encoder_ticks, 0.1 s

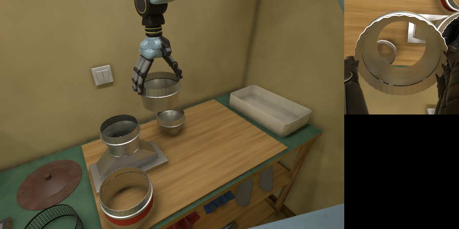R joints -1 39 26 85 -19 61 -75, 771 234 374, 0 0 -100, -29 96 0, 152, tips 0 -99 172, 30 90 178, 0 95 176, -30 90 178. Torso joints 688. Camera 43 321 709, 81 -15 -57, -21 -98 -4
2034,2492,2344,3011,1835,2739,1191,152,0,-99,172,30,90,178,0,95,176,-30,90,178,688

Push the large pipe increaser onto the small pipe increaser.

1991,2480,2351,3018,1840,2747,1237,152,0,-67,183,30,74,184,0,77,182,-30,78,182,688
